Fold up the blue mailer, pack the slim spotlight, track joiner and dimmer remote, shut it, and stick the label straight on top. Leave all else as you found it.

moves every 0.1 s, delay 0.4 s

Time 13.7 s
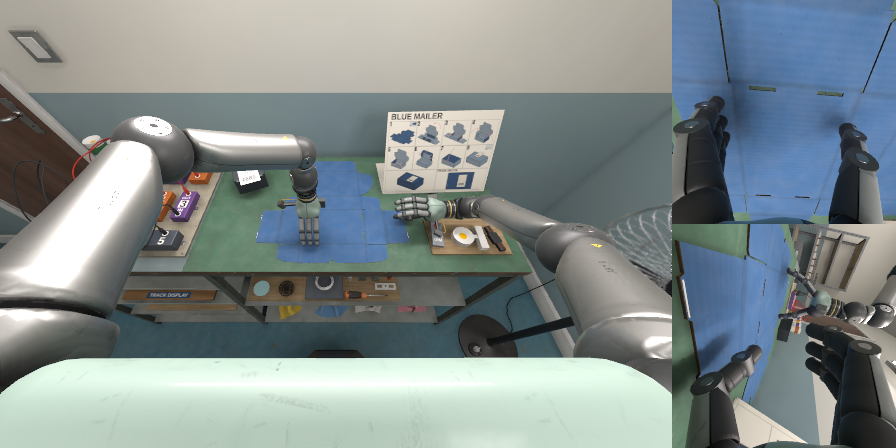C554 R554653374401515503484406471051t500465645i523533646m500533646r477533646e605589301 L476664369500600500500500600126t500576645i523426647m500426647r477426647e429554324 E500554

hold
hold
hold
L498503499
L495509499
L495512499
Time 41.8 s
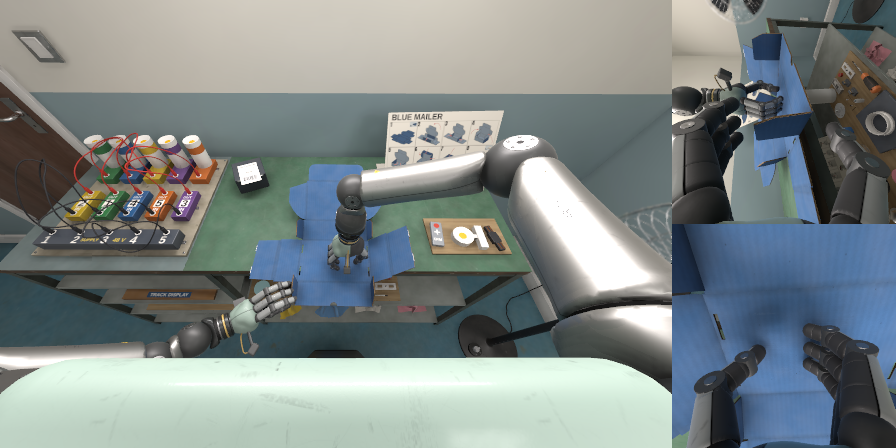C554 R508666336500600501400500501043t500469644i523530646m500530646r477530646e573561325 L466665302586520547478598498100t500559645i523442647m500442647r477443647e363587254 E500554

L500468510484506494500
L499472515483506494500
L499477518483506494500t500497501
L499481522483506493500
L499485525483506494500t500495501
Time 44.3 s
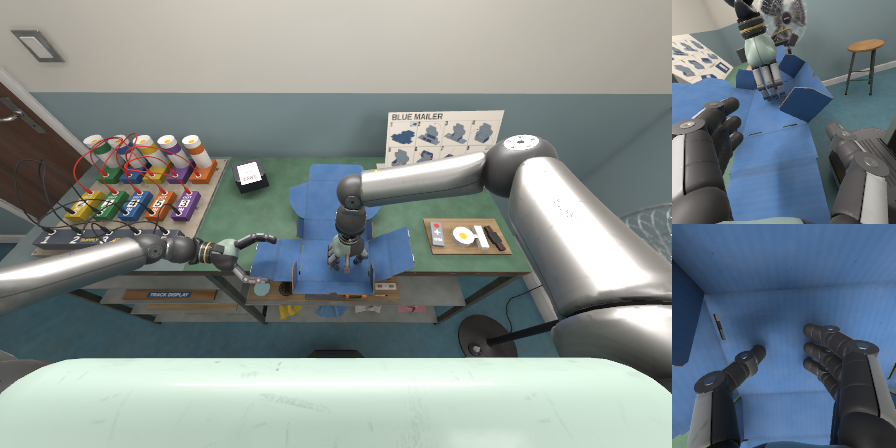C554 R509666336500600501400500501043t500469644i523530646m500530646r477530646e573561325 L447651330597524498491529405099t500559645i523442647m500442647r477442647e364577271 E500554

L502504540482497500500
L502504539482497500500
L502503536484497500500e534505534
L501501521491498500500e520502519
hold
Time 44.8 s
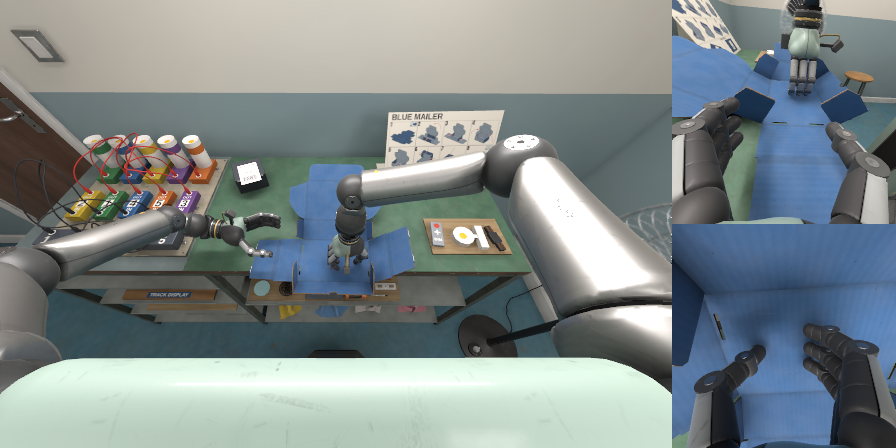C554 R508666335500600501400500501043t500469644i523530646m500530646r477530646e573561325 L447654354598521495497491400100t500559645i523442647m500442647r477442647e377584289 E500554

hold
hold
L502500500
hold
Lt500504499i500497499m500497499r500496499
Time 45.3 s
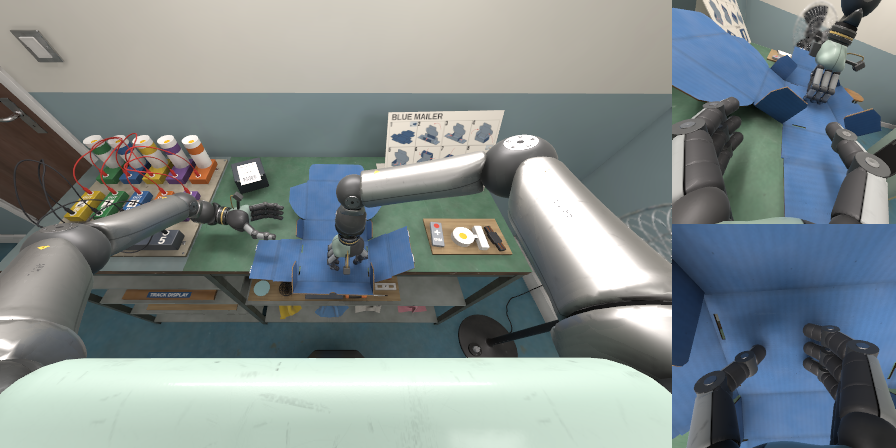C554 R508666335500600501400500501043t500469644i523530646m500530646r477530646e573561325 L447654362598520495499480402100t500559645i523442647m500442647r477442647e386585298 E500554

Lt500516497i500484497m500485497r500484497
Lt500529491i500471491m500469490r500471491
Lt500534485i500467487m500466486r500467487
Lt500528484i500471485m500470484r500471485
Lt500518488i500482489r500481489
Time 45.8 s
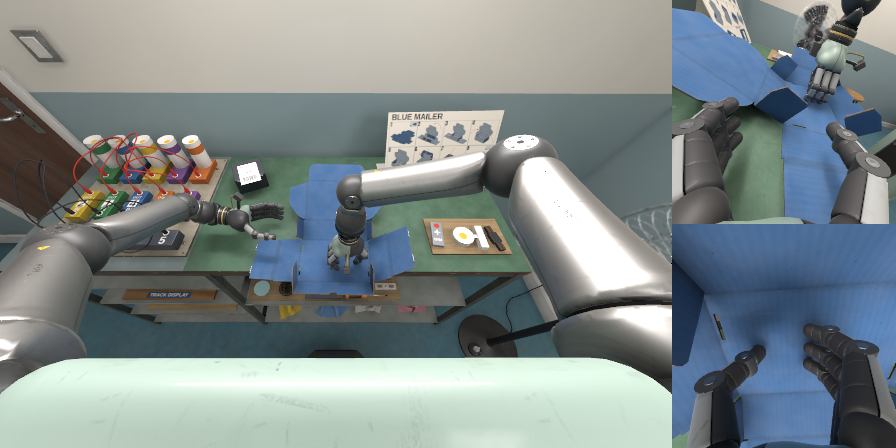C554 R508666335500600501400500501043t500469644i523530646m500530646r477530646e573561325 L447654362598520495499480402116t500567644i523433645m500433646r477433646e386585298 E500554

Lt500512490r500490493
Lt500507494
Lt500503498m500500501r500501500
L506504507499501500500m500501501
L513512517497503499500
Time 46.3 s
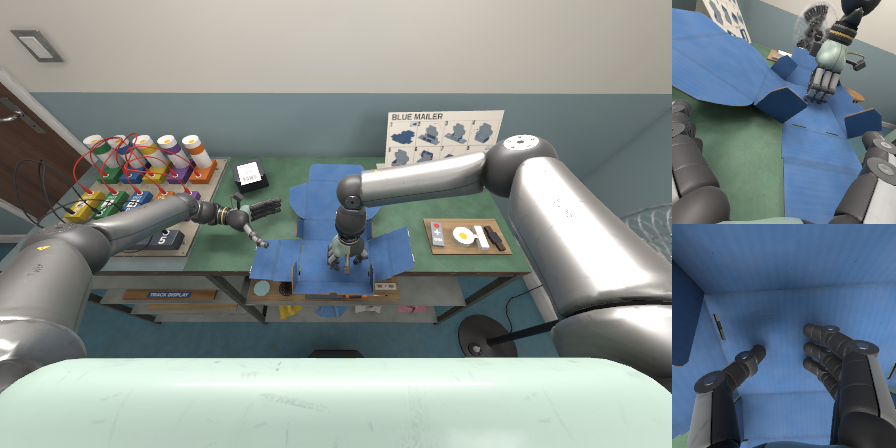C554 R508666335500600501400500501043t500469644i523530646m500530646r477530646e573561325 L447654362598520495499480402126t500600627i523399629m500398629r477398629e386585298 E500554

L523512518496504498500
L531507510497505498500
L531505495501506499500r500499499
L527504482505508501500
L519504474508509503500i500501501
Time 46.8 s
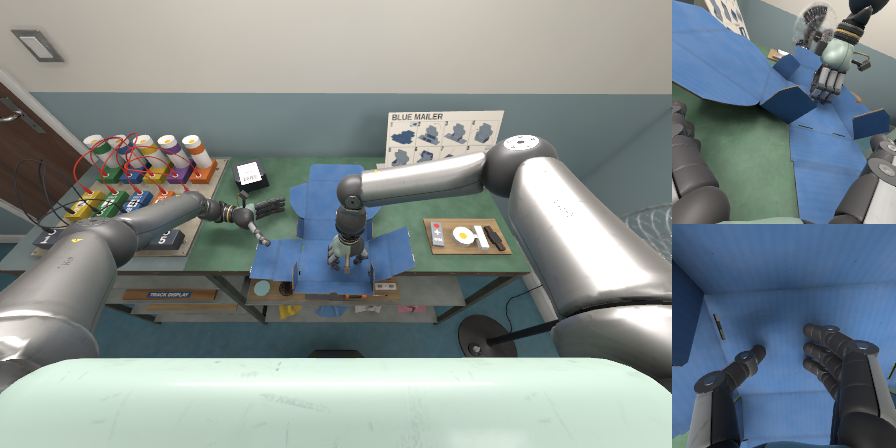C554 R508666335500600500400500501043t500470644i523530646m500531646r477530646e573561324 L453658367598518490494476403126t500602626i523398629m500399630r477400630e399589305 E500554

L515505469510509504500
L511506467512508505500
L509506466514506506500
L507508467515504506500
L505510470516501505500
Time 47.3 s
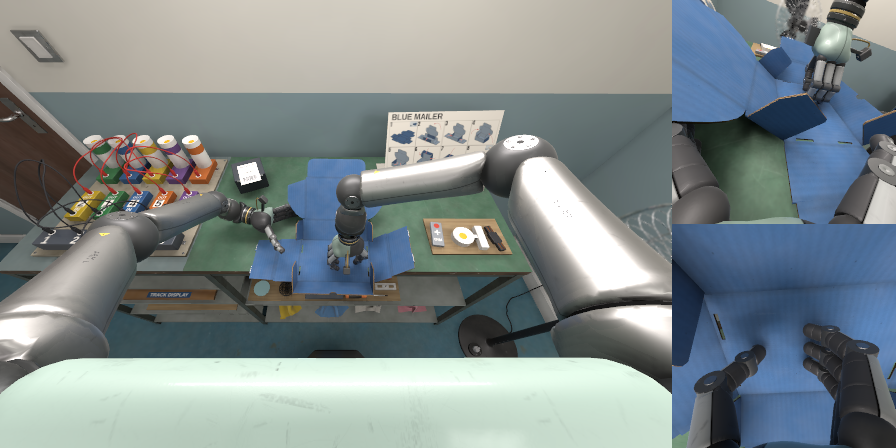C554 R508666335500600501400500501043t500470644i523530646m500530646r477530646e573561325 L465661356595524478480487403126t500602626i523398629m500399630r477400630e399587306 E500554

L507510475516496504500i500502501
L510509479514492504500e473501472
L513506484508488502500i500503502e479505473
L517503490503485499500t500499501m500499499r500501500e485511474
L514501495499488498500t500495504i500500501m500503502r500505503
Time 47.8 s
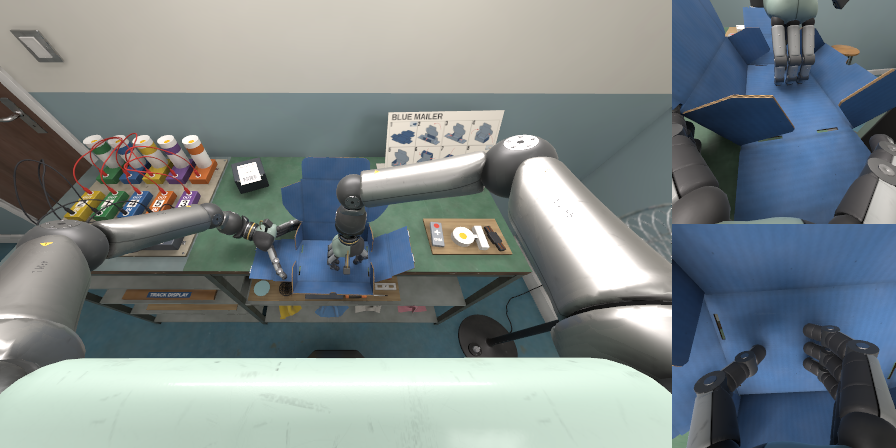C554 R508666335500600501400500501043t500469644i523530646m500530646r477530646e573561325 L468667341592538487481513403126t500602626i523398629m500399630r477400630e383583295 E500554

L509499496496495497500t500492507i500499500m500507504r500508504
L506496498495500497500t500499501m500511506r500509506
L505495499494500496500i500503502m500512507r500510507
L505494499494500496500m500511508r500511508
L504493499494500497500t500498502m500499500
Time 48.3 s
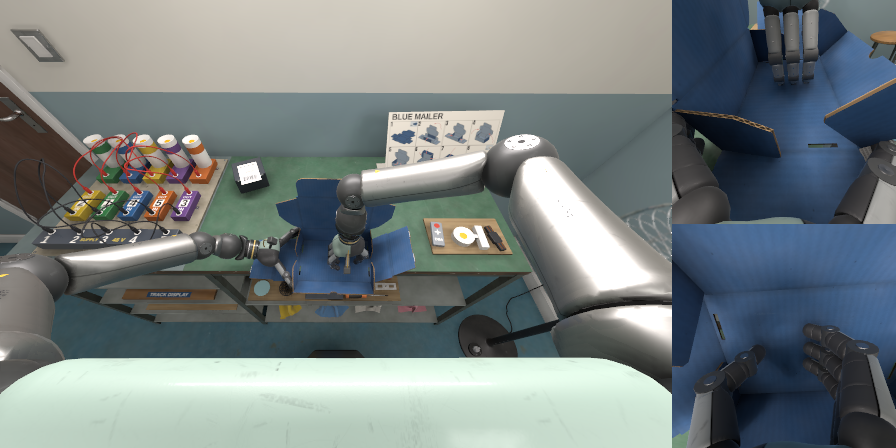C554 R509666335500600501400500501043t500469644i523530646m500530646r477529646e574561325 L472667338593537505499516401126t500601627i523395627m500402632r477405633e375586284 E500554

L503493499494500497500t500493505m500501500r500500499
L502493499494500496500t500488509m500503501r500501500
L501492501494499496500t500486510i500501501m500507504r500504502
L500492502494499496500r500507503
L500493501495499497500i500506505m500508505r500509505
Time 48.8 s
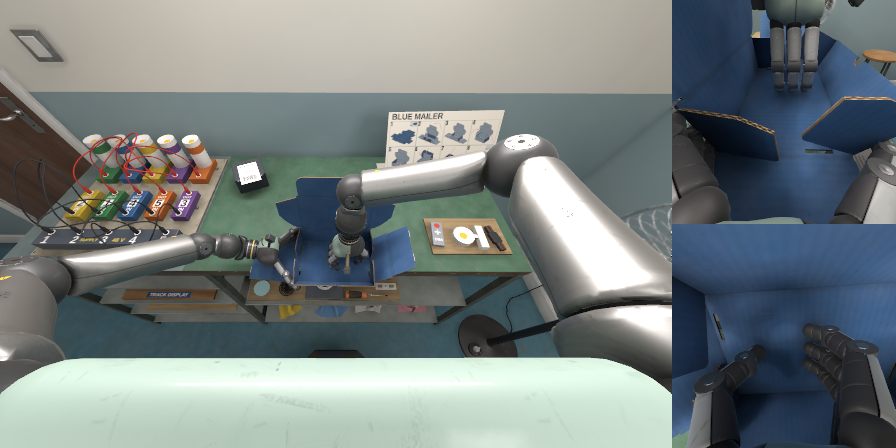C554 R509666335500600501400500501043t500469644i523530646m500530646r477529646e573561325 L472665337595531502500508400126t500601627i523399629m500408635r477413639e376587283 E500554

Li500507505m500508504r500510505
Lm500508504r500510505
Lt500494504i500504503r500510505
Lr500510505
Li500502501
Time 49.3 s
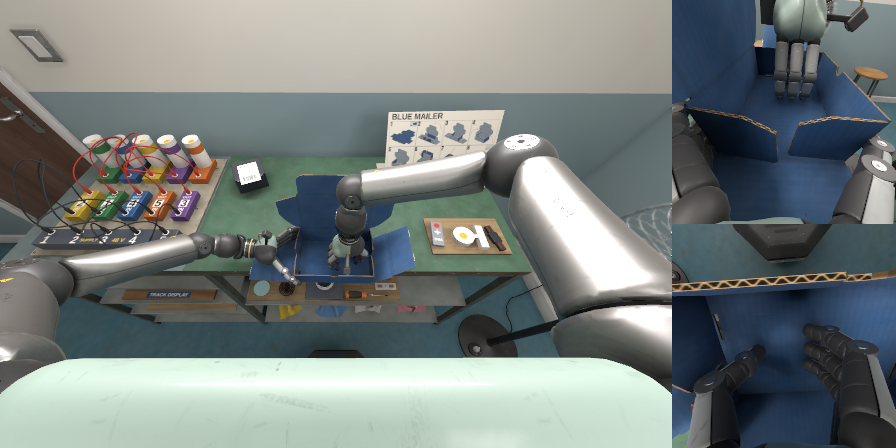C554 R508666335500600500400500500043t500469644i523530646m500530646r477529646e573561325 L471663338597526501501501400126t500592633i523405634m500412638r477415640e376588283 E500554

Li500503501r500510505
Lt500495503
Lt500496503
Lr500511504
Lm500504502r500510504
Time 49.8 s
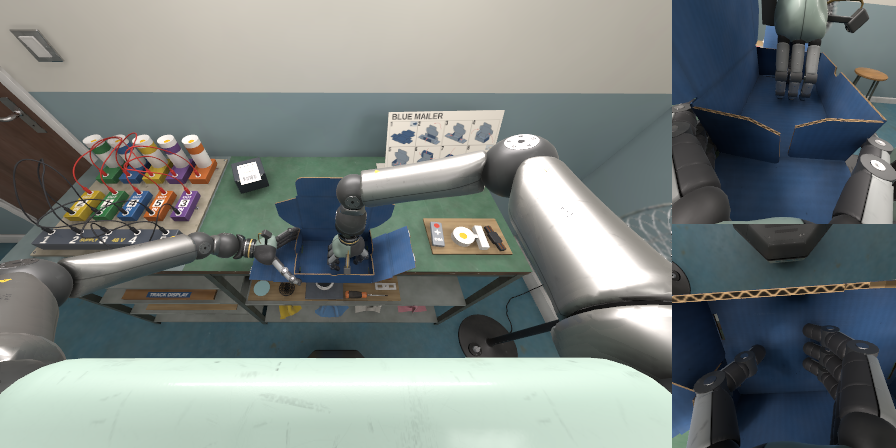C554 R508666335500600501400500500043t500469644i523530646m500530646r477529646e573561325 L471663338597526501501501400126t500592634i523408636m500414639r477416640e375588283 E500554

Lt500494504i500502501m500506503r500512505
L501499500500500500500
Lr500512506
Lm500505503
hold
L502499499r500512505
L501500500500500500500
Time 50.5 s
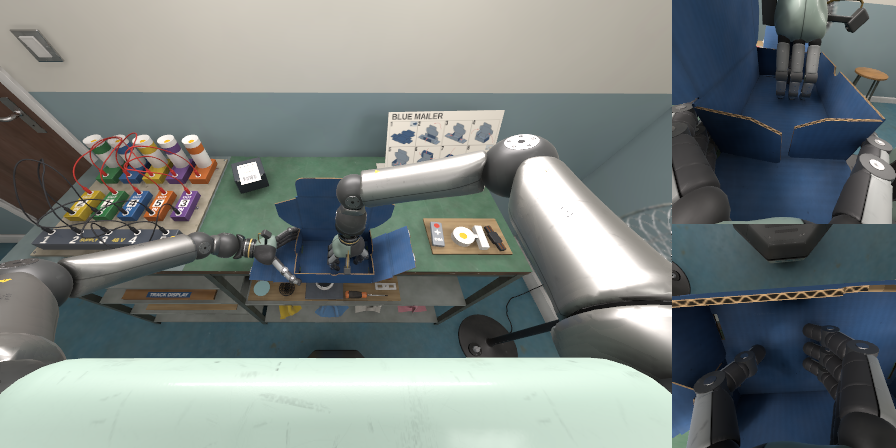C554 R508666335500600501400500500043t500469644i523530646m500530646r477529646e573561325 L471663338597526501501501400126t500592634i523411637m500416639r477418641e375588283 E500554

Lr500513505
Li500502501m500505503
Lt500494504
R503505499500501501500t500503500i500499500m500499500r500499500
R501488500502501504500t500511498i500494500m500495500r500495500 Lr500512505
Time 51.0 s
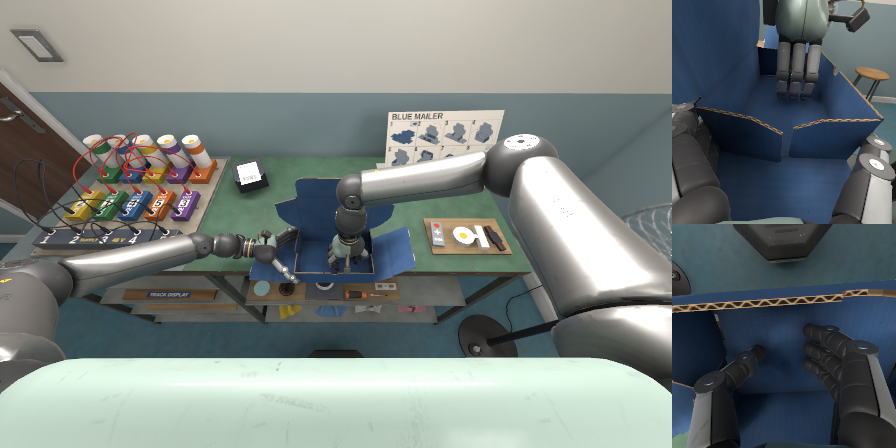C554 R508666335500600501400500500043t500469644i523530646m500530646r477529646e573561325 L471663338597526501501501400126t500592634i523411637m500416640r477419642e375588283 E500554

R499469501504500507500t500520494i500490498m500490498r500490498 Lr500513506
R497456501506500508500t500524492i500487497m500487497r500487497 L501499498t500493504
R500456500506500508500t500496502i500502501m500501501r500501501 Li500501500m500504502
R504470500503500506500t500492505i500502502m500502502r500502502
R505488500501500503500t500493505i500500502m500500502r500500502e512491497
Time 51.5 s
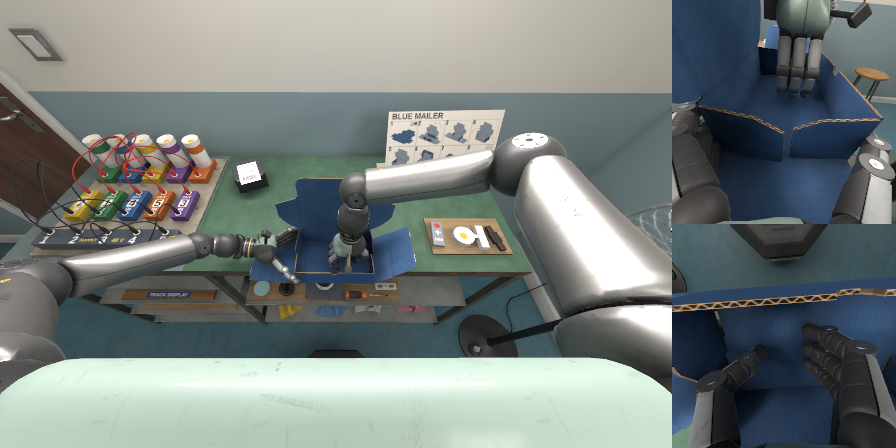C554 R508660335495600504400495500030t500478643i523525646m500526646r477525646e578558323 L471663337597526501501501400126t500592634i523412638m500417641r477420643e375588282 E500554

Rt500500502m500496501r500496501e502497499
Rt500503500i500496500m500495500r500495500
Rt500504500i500496500m500495500r500495500
Ri500496500m500495500r500495500
Ri500496500
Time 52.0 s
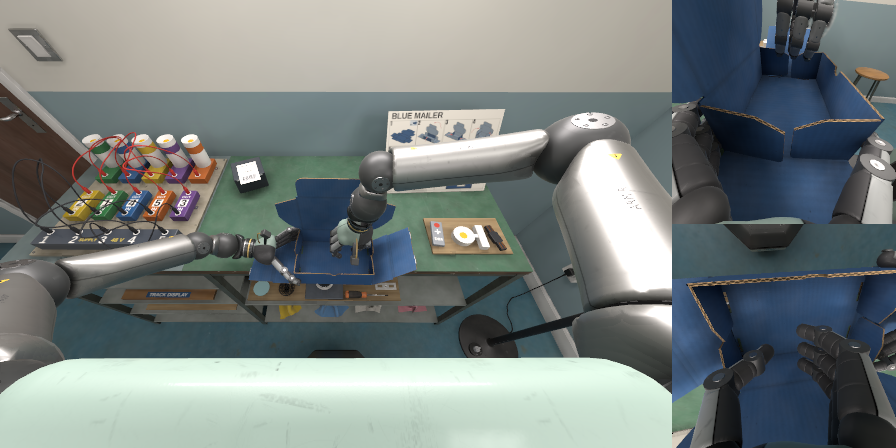C554 R508646336486599509401486500024t500480645i523521646m500522647r477521647e586551321 L471662337597526501501501400126t500593633i523413638m500418642r477421643e374588282 E500554

R504496499500500501500t500508497i500496499m500495498r500495498 L501499499
R513488499501499504500t500500501i500499501m500499500r500499500 L503498498
R524482499502499508500i500499500 L504497498499500500500
R534482499501499510500
R541484499500499510500t500498500
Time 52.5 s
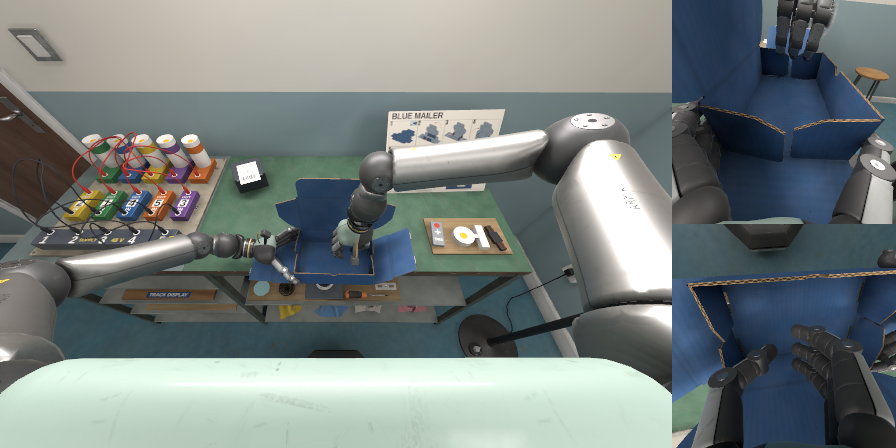C554 R509646336485598509401485499011t500486644i523515646m500514646r477514646e588551321 L471662337597526501501501400126t500593633i523413638m500418642r477421644e375588282 E500554

R543485499500499511500t500499500 Lt500492505m500502501r500513505
R542486499500499511500e552498454
R541487498500499510500
R541488499500499511500 L500499499
R541493500500499513500
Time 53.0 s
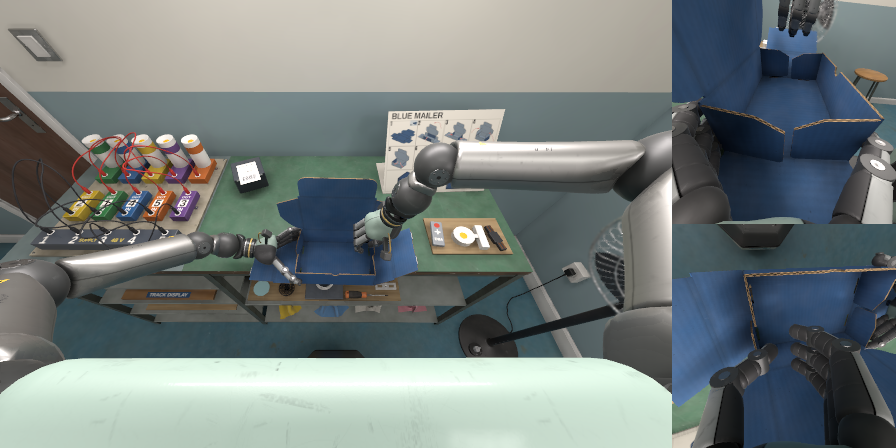C554 R526637336469594510405469497014t500483645i523515646m500515647r477515647e615550304 L471662337597526501501500400126t500593633i523413638m500418642r477421644e374588282 E500554

R542497499500498515500
R541500499500498516500
R538504500500498517500
R534514500500498516500
R530524499500499515500
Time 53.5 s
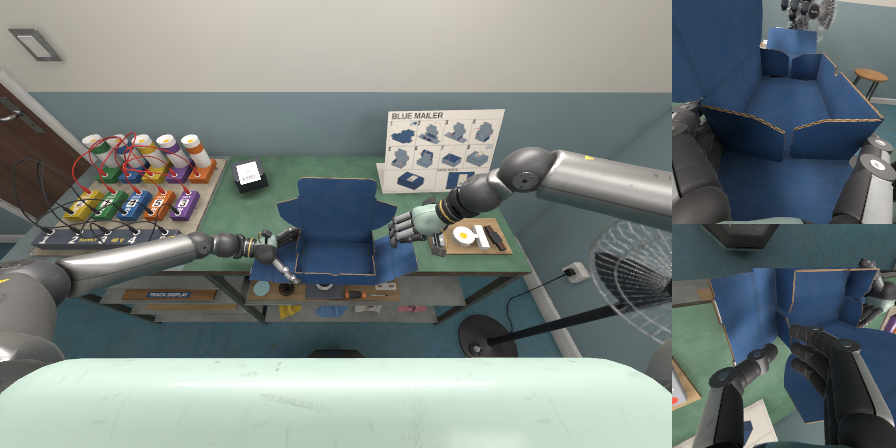C554 R550632336445583509417445495014t500483645i523515646m500515647r477515647e636552277 L471662337597526501501500400126t500593633i523413638m500418642r477421644e374588282 E500554

R522534499500499513500
R514540499500499511500
R505543499500499508500
R493537499500500505500e491513519
R474517499e493509515
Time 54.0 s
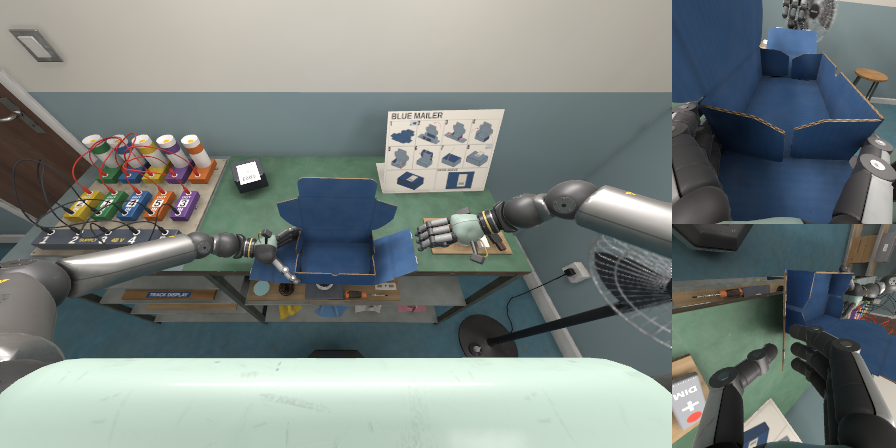C554 R565642336425566507434426493014t500483645i523515646m500515647r477515647e641557265 L471662337597526501501500400126t500593633i523413638m500418642r477421644e374588282 E500554

R466501500e495506510
R478497499e497503505
Re498500504
hold
hold
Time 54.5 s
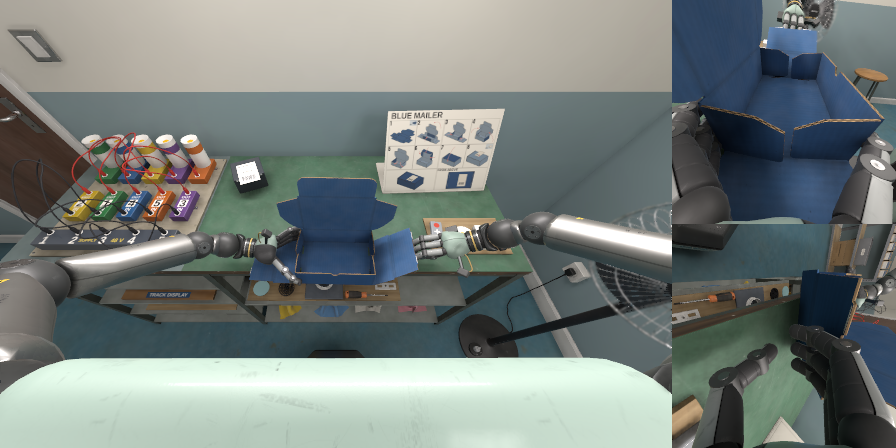C554 R558656336420559506440420493014t500483645i523515646m500515647r477515647e637563272 L471661337597526501501500400126t500593633i523413638m500418642r477421644e374588282 E500554

hold
hold
R499499498
hold
Lm500501500r500514505
